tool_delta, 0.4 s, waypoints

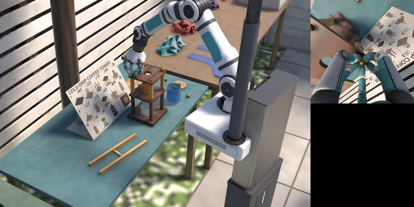R -117 1137 1839, -22 97 9, -73 -23 64, 18, tips 0 -18 144, 17 -6 144, 10 14 143, -10 13 143, -15 -5 143. Base. Camera 1438, 0 59 81, 100 0 0

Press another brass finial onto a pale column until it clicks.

R500504483500500501509t500496502i503499501m503503502r498504503l496498502 B500499500
